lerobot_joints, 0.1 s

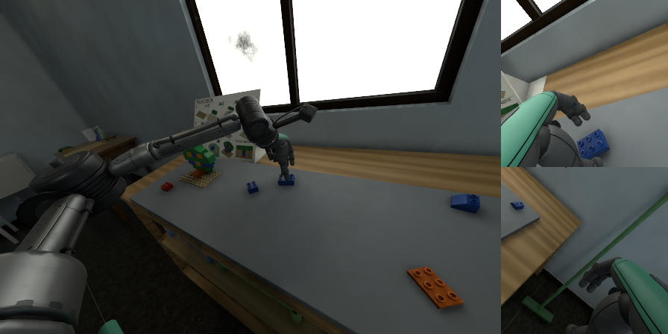R joints 147 104 -76 120 99 -99 13, 403 -425 221, 0 0 -100, 100 8 0, 54, tips 15 12 124, 24 81 126, 7 81 125, -10 40 66, -21 39 59. L joints 128 62 -96 109 68 -73 69, 632 240 73, 3 -11 -99, -96 -28 0, 54, tips 15 -12 124, 24 -81 126, 6 -81 125, -10 -40 66, -22 -39 60. Torso joints 70. Base. Head 35 12. Camera 253 54 345, 66 56 -50, 53 -82 -22
{"right_j1.pos": 147.1, "right_j2.pos": 103.8, "right_j3.pos": -76.1, "right_j4.pos": 119.7, "right_j5.pos": 99.0, "right_j6.pos": -98.7, "right_j7.pos": 13.0, "right_grip.pos": 57, "right_thumb_x.pos": 15.1, "right_thumb_y.pos": 11.8, "right_thumb_z.pos": 124.4, "right_index_x.pos": 23.5, "right_index_y.pos": 81.0, "right_index_z.pos": 125.5, "right_middle_x.pos": 6.6, "right_middle_y.pos": 81.2, "right_middle_z.pos": 125.3, "right_ring_x.pos": -9.9, "right_ring_y.pos": 40.4, "right_ring_z.pos": 66.0, "right_little_x.pos": -21.0, "right_little_y.pos": 39.3, "right_little_z.pos": 59.3, "left_j1.pos": 127.9, "left_j2.pos": 62.2, "left_j3.pos": -96.5, "left_j4.pos": 109.2, "left_j5.pos": 67.6, "left_j6.pos": -72.8, "left_j7.pos": 69.3, "left_grip.pos": 56, "left_thumb_x.pos": 15.2, "left_thumb_y.pos": -12.2, "left_thumb_z.pos": 124.3, "left_index_x.pos": 24.1, "left_index_y.pos": -81.0, "left_index_z.pos": 125.6, "left_middle_x.pos": 5.9, "left_middle_y.pos": -80.8, "left_middle_z.pos": 125.2, "left_ring_x.pos": -10.1, "left_ring_y.pos": -39.8, "left_ring_z.pos": 66.0, "left_little_x.pos": -21.6, "left_little_y.pos": -38.7, "left_little_z.pos": 59.6, "t1.pos": 70.0, "forward.pos": 0.0, "left.pos": 0.0, "turn_left.pos": 0.0, "pan.pos": 35.2, "tilt.pos": 11.8}

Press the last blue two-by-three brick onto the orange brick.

{"right_j1.pos": 147.1, "right_j2.pos": 103.9, "right_j3.pos": -76.1, "right_j4.pos": 119.7, "right_j5.pos": 99.0, "right_j6.pos": -98.7, "right_j7.pos": 13.0, "right_grip.pos": 57, "right_thumb_x.pos": 15.2, "right_thumb_y.pos": 11.6, "right_thumb_z.pos": 124.3, "right_index_x.pos": 23.5, "right_index_y.pos": 81.1, "right_index_z.pos": 124.9, "right_middle_x.pos": 6.6, "right_middle_y.pos": 81.7, "right_middle_z.pos": 125.2, "right_ring_x.pos": -10.0, "right_ring_y.pos": 40.4, "right_ring_z.pos": 65.4, "right_little_x.pos": -21.4, "right_little_y.pos": 39.3, "right_little_z.pos": 58.7, "left_j1.pos": 125.8, "left_j2.pos": 62.8, "left_j3.pos": -97.1, "left_j4.pos": 109.4, "left_j5.pos": 65.7, "left_j6.pos": -70.9, "left_j7.pos": 70.0, "left_grip.pos": 46, "left_thumb_x.pos": 15.2, "left_thumb_y.pos": -17.1, "left_thumb_z.pos": 124.3, "left_index_x.pos": 24.1, "left_index_y.pos": -76.0, "left_index_z.pos": 125.6, "left_middle_x.pos": 5.9, "left_middle_y.pos": -75.9, "left_middle_z.pos": 125.2, "left_ring_x.pos": -10.2, "left_ring_y.pos": -39.7, "left_ring_z.pos": 65.9, "left_little_x.pos": -21.4, "left_little_y.pos": -38.7, "left_little_z.pos": 59.7, "t1.pos": 69.9, "forward.pos": 0.0, "left.pos": -0.2, "turn_left.pos": 0.0, "pan.pos": 35.2, "tilt.pos": 11.8}
